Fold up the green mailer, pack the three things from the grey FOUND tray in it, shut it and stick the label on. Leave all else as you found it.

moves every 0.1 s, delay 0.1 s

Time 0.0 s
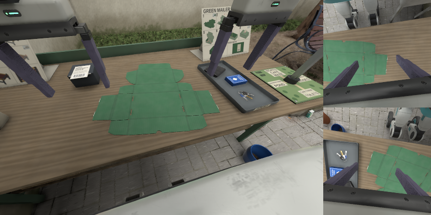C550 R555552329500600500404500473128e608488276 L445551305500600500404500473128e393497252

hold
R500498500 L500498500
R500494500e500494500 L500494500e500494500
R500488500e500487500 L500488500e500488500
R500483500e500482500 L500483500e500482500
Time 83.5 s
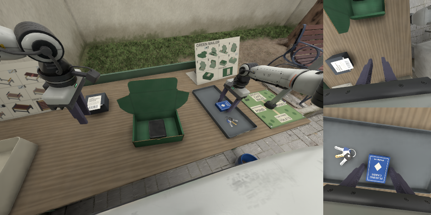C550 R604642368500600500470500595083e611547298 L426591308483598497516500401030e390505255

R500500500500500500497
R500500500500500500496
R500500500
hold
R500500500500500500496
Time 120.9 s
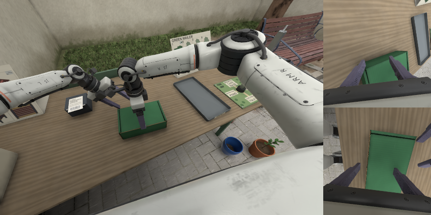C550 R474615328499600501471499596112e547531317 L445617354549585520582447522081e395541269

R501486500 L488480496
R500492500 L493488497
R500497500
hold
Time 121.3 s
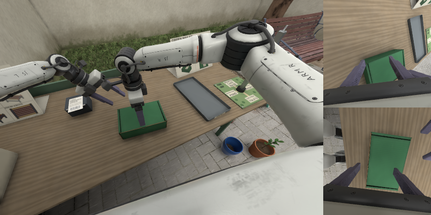C550 R474609328500600500471499596112e548528317 L440609353550585519582447522081e392538267

L500500500
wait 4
R500501500
hold
hold
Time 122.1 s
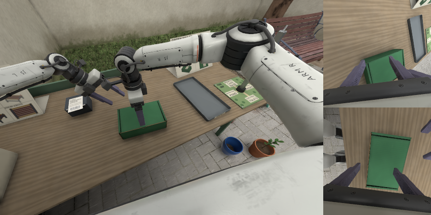C550 R474609328500600500471500596112e548529317 L440609352550585519582447522081e392538267

hold
R502499502500500501496 L497500501501502503497
R504498506501500502485 L492499502503505506494
R509495513502500504500 L484498504505510511500
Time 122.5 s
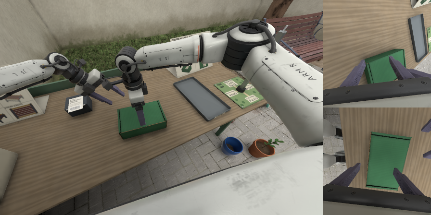C550 R475609329498600501472499596109e549528317 L439609353546586519585450518081e393537267

R513493518502500507472 L477497506507515516488
R517492524502500509500 L471497507510519521500
R519492527503500510483 L466498509511521524494
R519492528503500510500 L463497510511522526500
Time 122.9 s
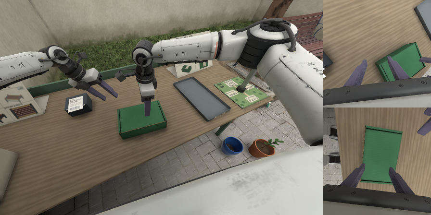C550 R482606339486599505472491596063e564529318 L426608356525594522597477488063e394532269

R520492528503500510484 L463497511512523526494
R521494528503500510500 L464498511512523526500
R520495528504500510484 L464499511511522526494e496487494
R520495528504500510500 L464499512511522525500
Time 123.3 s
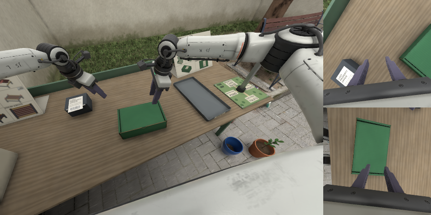C550 R492602353469594510474481595031e579531316 L408607361494593537584525451051e393526267

R520496528503500510484 L465499513512523525494
R520497529503500511500e526507491 L465500513512523526500
R520498528503500510485e523507491 L466500512511522525496
R519499524503500509500 L471501510510519522500e487509489
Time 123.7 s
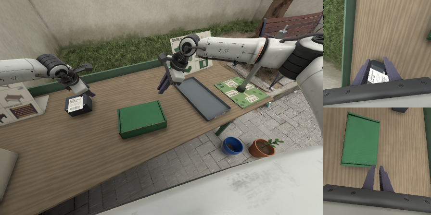C550 R499601363456589514477474594000e591535312 L395607366478581555552557436041e389525263

R515500521503500508500 L477501509509516518500e485516487
R510500515502500505500 L483501507506511513500e490513491
R506500509501500503500 L490499505504507508500e495505495
L496500502502503504500
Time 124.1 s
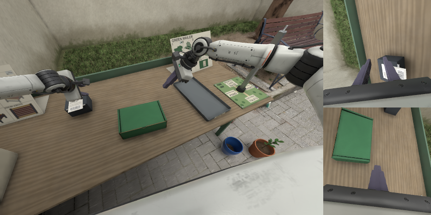C550 R504601370449584516480470593000e595538310 L388607369474570566527571435041e385529259

R501500501
L500500500500500500500
L500500500
B499500501
B490500506
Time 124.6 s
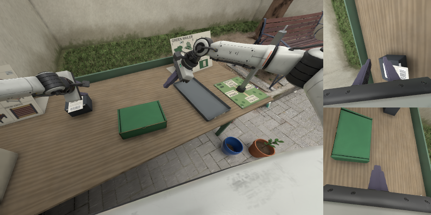C550 R505601370448584516480470593000e596538310 L387607369474569567526572436041e384530258

B475500515
B462499524
R499497497 L499497496 B457499527
B462499524
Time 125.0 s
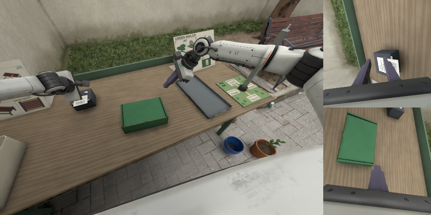C550 R504601370448584516480470593000e595538309 L387607369473569567526572436041e384530255

B476500515
R501502502 L501502503
hold
hold
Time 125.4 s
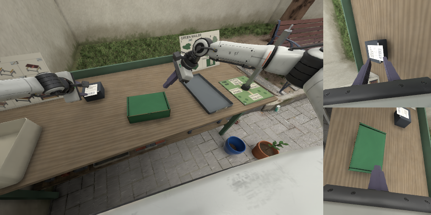C550 R504601371448584517480469593000e596538310 L387607369474569567526572436041e384530259

hold
hold
hold
hold
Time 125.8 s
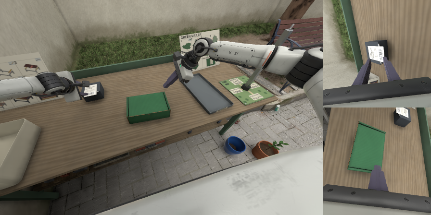C550 R504601370448584516480470593000e596538310 L387607369474569567526572436041e384530259

L499504502501501501500
L497509504503502501500
L495517506505504501500
L493522510507505502500
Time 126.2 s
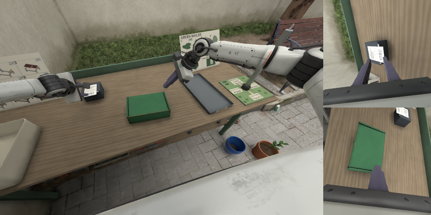C550 R504601370448584516480470593000e595538310 L386610371474567570523574437041e384533258

L493523513505504502500
L494520516503502501500
L496514516
L497511513
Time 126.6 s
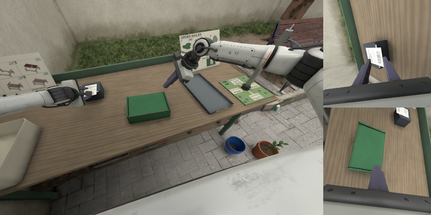C550 R504601370448584516480470593000e596538310 L383620376476562575519578441041e387542262

L497506507
L498502503500500501460
hold
hold
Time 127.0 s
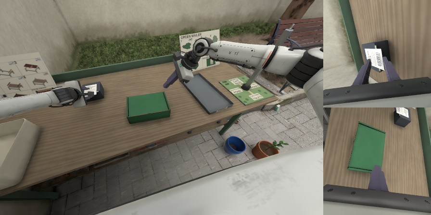C550 R504601370448584516480470593000e596538310 L383622379476562575518579441041e389543264

hold
L500498501501500500500
hold
hold
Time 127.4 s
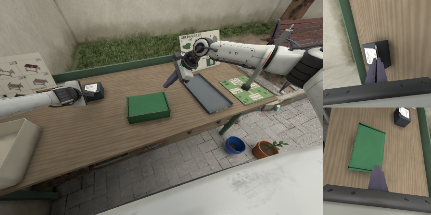C550 R504601370448584516480470593000e595538310 L382621379476561575518579441000e389543264

hold
hold
L501501499
L501495498
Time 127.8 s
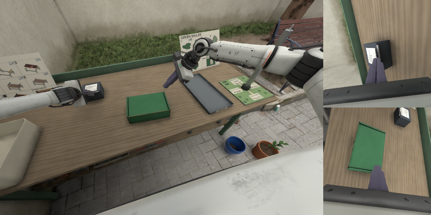C550 R504601370448584516480470593000e595538310 L382620380476561576519579442000e388543263

L501485497e497484498
L500475497e495479496
L501468495e493475491
L504464492
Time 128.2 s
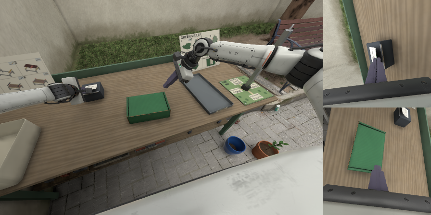C550 R504602370448584516480470593000e595539310 L383613378476561575519579441000e386536261

R500499500 L509463490
R500498500 L516467489
R500497500 L531477490500501500500
R500496500 L547486490500502500500e504490503
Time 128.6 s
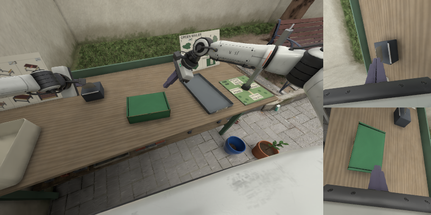C550 R504601370448584516480470593000e596538310 L388597374476561575518579441000e384527257

R500495500 L558493489e511491511
R501496500 L563497489500502500500e515495516
R500497500 L565500489e518497518
R500498500 L565501489499502499500e522499521
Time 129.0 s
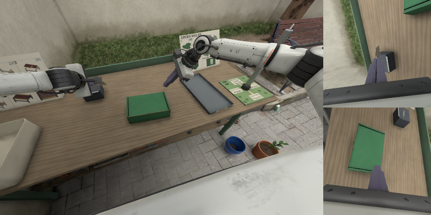C550 R505599370448584516480470593000e596538310 L414595369478561576516579441000e389524263

L565502489e526499523
L565502489500502500500e529501524
R500501500 L565503489e533502524
R500502500 L564504489500502500500e537505524
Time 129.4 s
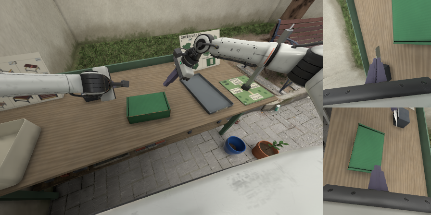C550 R504599370448584516480470593000e596537310 L442595364480562576515579440000e402525273

R500503500 L565506489500502500500e539505522
R500503500 L563506489500502500500e544507521
R500504500 L557506490500502500500e540506516
R500504500 L547506491
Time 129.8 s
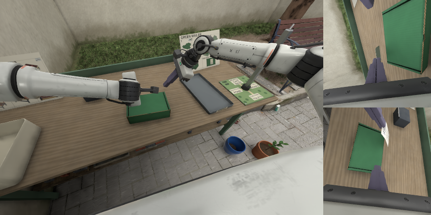C550 R504600370448584516480470593000e596538310 L470597360482562577513579440000e420527282

R500503500 L533505494
R500502500 L520502497500501500500
L509500499
hold
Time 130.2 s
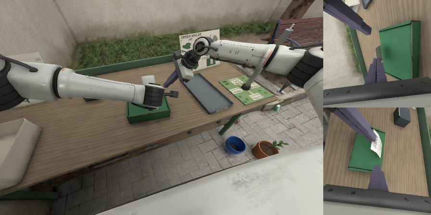C550 R504601370448584516480470593000e595538310 L483599357483562577513579440000e428529285

hold
hold
hold
R496503506 L500507501
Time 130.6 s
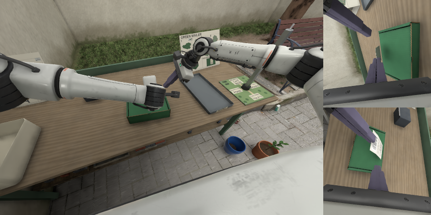C550 R504601370448584516480470593000e596538310 L483599357483562577513579440000e428529284

R491506511 L500513501
R487509512 L501516499
R485509510 L501516497
R483510506501500500500 L502516493
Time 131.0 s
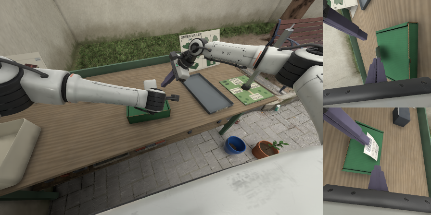C550 R499604375448584516479470593000e589540313 L483605357483562577513579440000e429533285

R481511503 L502515491
R479511500 L502514492
R477511498 L501514493
R475511496 L501514494
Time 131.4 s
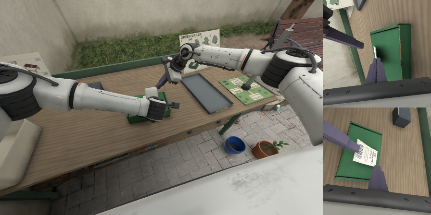C550 R490609375448584516479469593000e581542315 L484612354483562577513579440000e430536285

R476512496 L501514495
R477513495 L501514495
R479515495 L501513496
R485517495 L501511496
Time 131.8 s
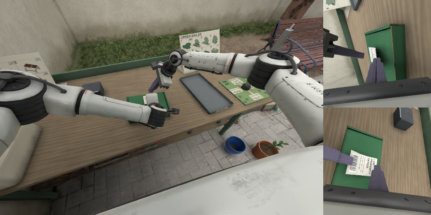C550 R480615373448584516480469593000e574545317 L485618352483562577513579440000e431540286

R490517496 L501507498
R496516497 L501503498
R499515498 L501501499
R501509500
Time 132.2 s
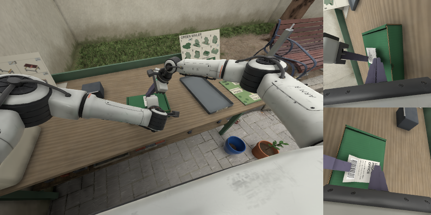C550 R478622372448584517480469593000e571549317 L485619351483561577513579440000e432542285

R500504500
R500503500
hold
L500500500500499500513
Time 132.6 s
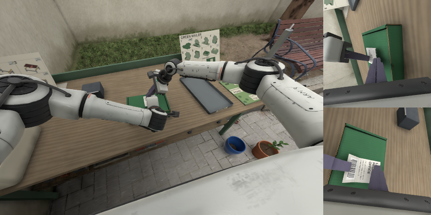C550 R478622372448584517480469593000e571549317 L485619351483561577513579440000e432542286

hold
hold
hold
hold
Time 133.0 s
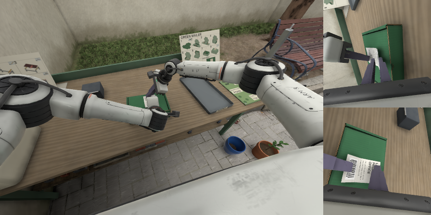C550 R478622372448584517480469593000e571549317 L485619351483561577513579440014e432542286

L500500500
L500500500
L500497496
L501493492
L503488486
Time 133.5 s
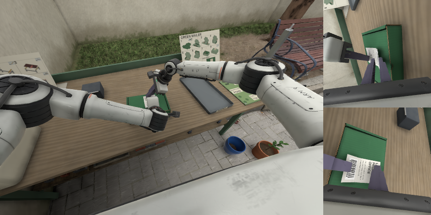C550 R477622372448584517480469593000e571549317 L485618350483561577513579440014e432541286

R500502499 L502485482
R501496495 L492487484
R502490490 L480492488500500500503
R503489488e510489499 L473493490e476486493
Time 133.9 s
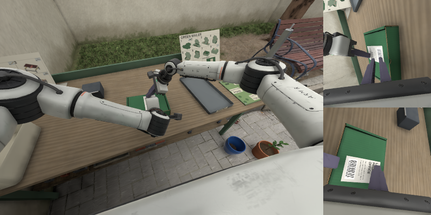C550 R478621370448584517480469593000e573547317 L483613342483561577513579440014e427537285

R503492487e510490499 L470493491500500500507
R503498486e509493499 L467492491
R503503486e509499498 L464493491499500500512
R502506491e504503499 L468493493
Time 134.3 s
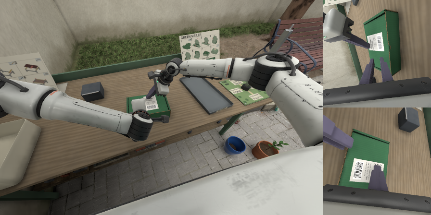C550 R479619364448584517480469593000e578545316 L470610338483561577513579440026e413531280

R500509496e501505499 L474494494500500500505
R500510498e499504500 L476495495
R500507498 L475494495500499501513
R501495493 L474493495
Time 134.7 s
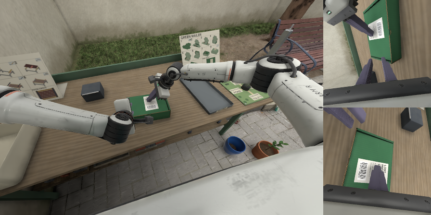C550 R480623363448584517480469593000e578546316 L458607335484562577513579440041e403528274

R503486487 L475495494
R505488482 L483497496
R505499477 L493498499500500500500
R504512483
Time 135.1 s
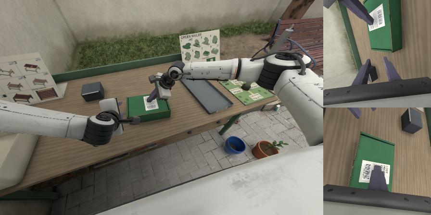C550 R481619356448584517480469593000e583543315 L449605334483562577513579440044e397526270

R502515493
R501496496
R503473496
R512464495
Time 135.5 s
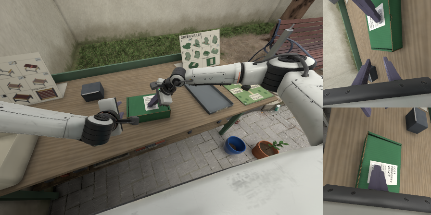C550 R482619352448584517480469593000e585542314 L449605334483562577513579440044e397526269

R523467495500499500532
R533470496e531484486 Le500501500
R539473496499500500540
R536477496499500500540
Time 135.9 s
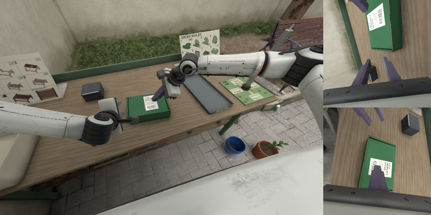C550 R493605350448584517479469593000e598536308 L449605334483562577513579440044e397526270

R529481496500500500540
R520487498500500500521
R512493499
R505497500
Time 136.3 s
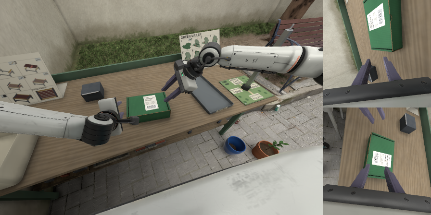C550 R505598349448584517480469593050e607534303 L449605334483562577513579440044e397526270

hold
hold
R500500500
hold
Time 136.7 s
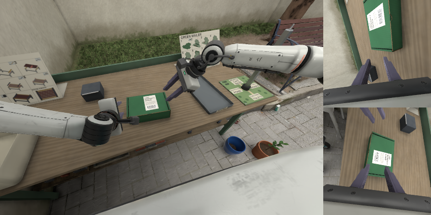C550 R505597349448584517480469593050e607534303 L449605334483562577513579440044e397526270

hold
hold
hold
hold
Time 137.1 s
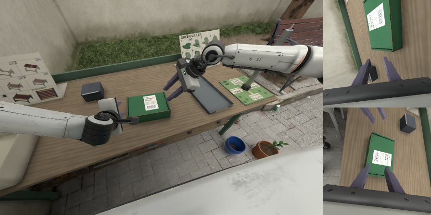C550 R505597349448584517480469593050e607534303 L449605334483562577513579440044e397526270

hold
